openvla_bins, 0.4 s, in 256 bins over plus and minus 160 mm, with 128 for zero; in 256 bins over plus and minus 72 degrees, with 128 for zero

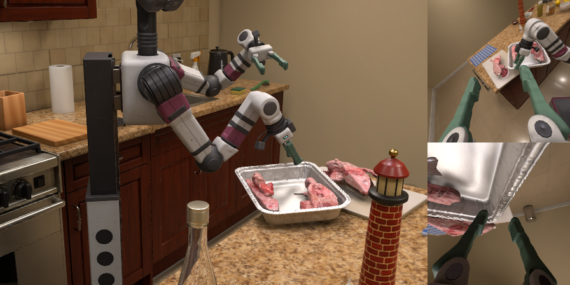R 256 42 1591, 48 73 49, -25 -42 87, 42. L 213 -268 1769, 39 60 -70, -92 23 -32, 77. Camera 590, 2 -96 -29

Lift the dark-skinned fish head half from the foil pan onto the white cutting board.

129 128 128 128 128 128 108 129 128 128 128 128 128 197
